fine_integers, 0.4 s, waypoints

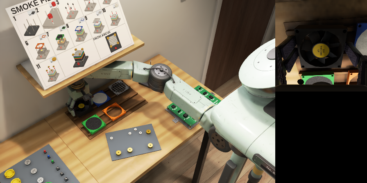R 817 308 33, 0 0 -100, -3 -100 0, 93. Base. Camera -129 732 1164, 54 -44 -71, -62 -78 1
81737,30826,3260,31379,-422,13,9259,0,0,0

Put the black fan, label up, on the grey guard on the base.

81733,30842,3262,31378,-415,31,7060,3,-2,0
